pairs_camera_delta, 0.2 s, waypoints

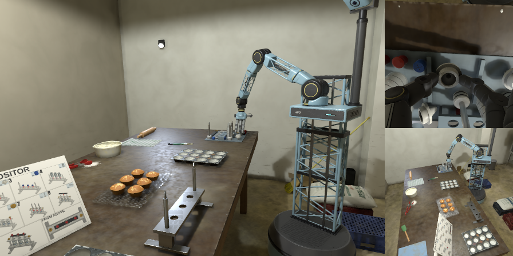R 460 20 2348, 3 98 19, -34 19 -92, 36, tips 0 -31 176, 30 122 160, 0 28 177, -30 122 160. Base. Camera 566, -3 -98 -20

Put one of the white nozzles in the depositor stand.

position x=-1 y=-33 z=-6 grip=-15 thumb thumb_x=+0 thumb_y=+7 thumb_z=-2 index index_x=+0 index_y=-3 index_z=+2 middle middle_x=+0 middle_y=-12 middle_z=-3 ring ring_x=+0 ring_y=-3 ring_z=+2 | base forward=+0 left=+0 turn_left=+0.0
